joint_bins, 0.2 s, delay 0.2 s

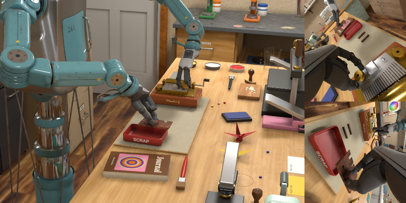R joints 37 61 -50 104 80 -40 -74, 490 -262 106, 57 -6 -82, 2 100 -6, 8, tips 16 30 124, 15 61 125, 7 45 63. L joints 94 27 -128 68 -26 43 94, 513 137 93, 0 -1 -100, 0 100 -1, 6, tips -1 -31 124, 31 -60 125, 7 -44 70. Torso joints 424. Base. Camera 843 -1717 755, -22 90 -36, 97 25 2

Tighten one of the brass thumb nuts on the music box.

128 128 128 128 128 128 128 0 128 128 128 128 128 128 128 128 128 128 128 128 128 128 128 128 36 130 125 128 126 131 128 128 128 128 128 128 128 128
